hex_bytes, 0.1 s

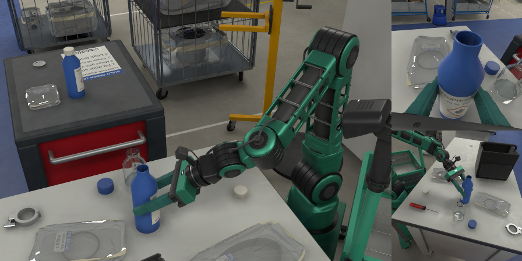R -145 863 882, -81 58 9, 11 0 99, 64. Camera 1951, 0 59 81, 100 0 0

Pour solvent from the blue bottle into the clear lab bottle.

80080080080080080093F
